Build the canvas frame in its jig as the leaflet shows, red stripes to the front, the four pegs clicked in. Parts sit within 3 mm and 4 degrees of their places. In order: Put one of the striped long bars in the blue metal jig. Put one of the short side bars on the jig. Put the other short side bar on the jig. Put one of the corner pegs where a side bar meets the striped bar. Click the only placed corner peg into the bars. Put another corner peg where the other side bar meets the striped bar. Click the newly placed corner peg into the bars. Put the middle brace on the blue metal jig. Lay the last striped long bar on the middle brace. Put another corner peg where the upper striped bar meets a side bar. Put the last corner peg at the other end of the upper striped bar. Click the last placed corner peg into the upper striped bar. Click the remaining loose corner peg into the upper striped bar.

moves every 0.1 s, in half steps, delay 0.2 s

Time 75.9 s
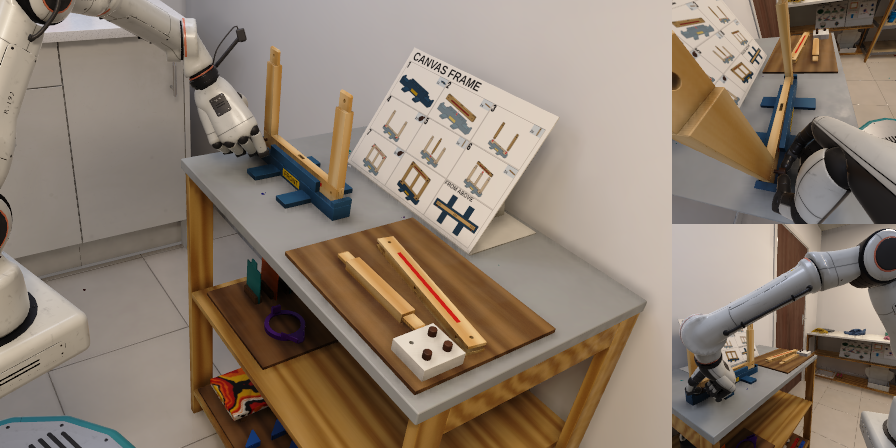C532 R472662585536576554544537418000t523551654i526579656m509564589r486561579l468560572e396561488

R496496495t502511496i502488494
R496498495t502510496i502489494l501500500
Rm500499501
hold
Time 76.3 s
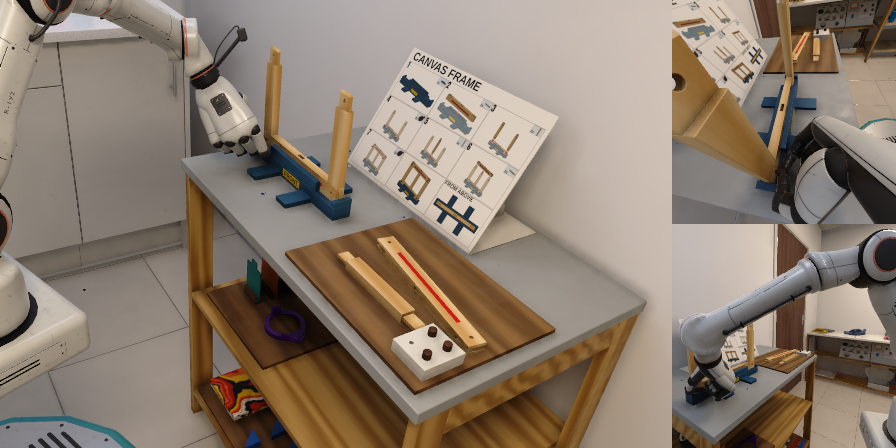C532 R472661585536576554544537418000t523551654i526580657m509565588r485562579l468560571e395560488

hold
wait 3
Rt501505498i501494497
Rt499500500i500499500l500500501
Rt500499500i500501500l500500501
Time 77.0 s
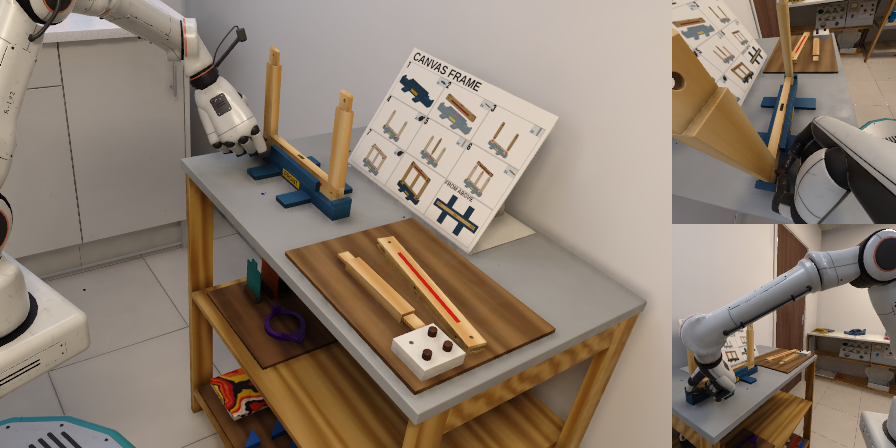C532 R472662585536576554544537418000t523551654i526580657m509564589r485562579l468560571e395560488

Rt500499500i500502500l501500500
Rt501498499i500502499l501500500
Rt501498499i500502499
Rt501496500i499506500m500499506r500497505l501498504
